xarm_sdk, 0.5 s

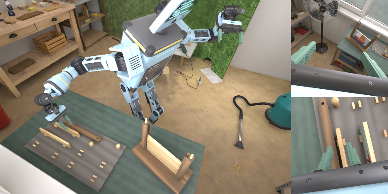R -29 -657 100, 48 17 -86, 33 -94 0, 32. L 420 244 526, 54 -69 -48, -77 -64 5, 110. Base. Camera 688 -727 930, -49 51 -71, 70 71 3
right.set_servo_cartesian([-28.7, -657.1, 99.5, 180.0, -30.9, 19.6])
right.set_gripper_position(249)
left.set_servo_cartesian([419.9, 243.6, 525.9, 174.3, -61.1, -45.5])
left.set_gripper_position(850)
base.move(0.0, 0.0, 0.0)

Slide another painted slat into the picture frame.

right.set_servo_cartesian([-27.3, -657.9, 48.3, 179.9, -30.9, 19.6])
left.set_servo_cartesian([420.0, 243.3, 525.9, 174.3, -61.1, -45.5])
base.move(0.0, 0.1, 0.0)
